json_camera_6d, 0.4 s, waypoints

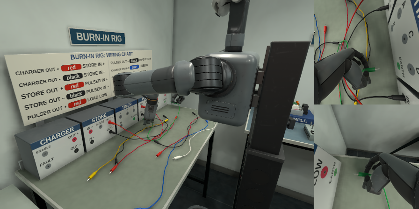R 143 -7 1397, -50 85 19, 72 28 63, 0, tips 16 35 107, 25 55 109, 6 45 63, -14 43 56. L -62 103 1066, -8 56 82, 8 -82 57, 0, tips 17 -35 107, 25 -56 108, 6 -45 64, -14 -43 56. Base. Camera 495, 0 -94 -33
{"right": {"position": [0.143, -0.007, 1.397], "rotation": [-0.481, -0.454, 0.750, 0.721, 0.282, 0.633], "gripper": 0.000, "thumb": [0.016, 0.035, 0.107], "index": [0.025, 0.055, 0.109], "middle": [0.006, 0.045, 0.063], "ring": [-0.014, 0.043, 0.056]}, "left": {"position": [-0.062, 0.103, 1.066], "rotation": [-0.994, -0.110, -0.027, 0.076, -0.821, 0.566], "gripper": 0.000, "thumb": [0.017, -0.035, 0.107], "index": [0.025, -0.056, 0.108], "middle": [0.006, -0.045, 0.064], "ring": [-0.014, -0.043, 0.056]}, "base": [0.000, 0.000, 0.000]}

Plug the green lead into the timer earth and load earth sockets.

{"right": {"position": [0.138, -0.005, 1.401], "rotation": [-0.483, -0.456, 0.748, 0.719, 0.280, 0.635], "gripper": 0.000, "thumb": [0.020, 0.041, 0.105], "index": [0.025, 0.048, 0.104], "middle": [0.006, 0.045, 0.063], "ring": [-0.013, 0.043, 0.056]}, "left": {"position": [-0.070, 0.110, 1.074], "rotation": [-0.993, -0.111, -0.029, 0.076, -0.823, 0.563], "gripper": 0.000, "thumb": [0.020, -0.041, 0.104], "index": [0.024, -0.049, 0.103], "middle": [0.006, -0.045, 0.063], "ring": [-0.013, -0.043, 0.056]}, "base": [0.000, 0.000, 0.000]}
